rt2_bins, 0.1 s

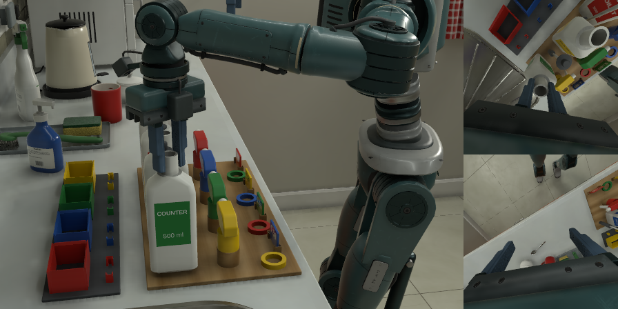R 371 -190 317, 0 0 -100, 0 100 0, 110. L 377 512 201, 0 0 -100, -66 -75 0, 26. Base. Camera 166 1354 569, 13 -91 -38, -99 -14 0

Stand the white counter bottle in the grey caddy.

0 128 128 128 128 128 128 0 137 130 140 128 128 116 254 128 128 128
